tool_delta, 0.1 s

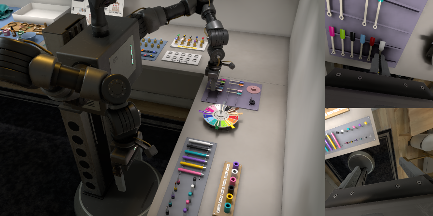R -119 738 612, 0 100 0, -34 0 -94, 110. L 233 982 1361, 0 100 0, -30 0 -95, 4. Base. Camera 1023, -2 63 77, 100 3 0

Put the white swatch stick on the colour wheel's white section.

R500500500 L505516474500500478498 B500500500
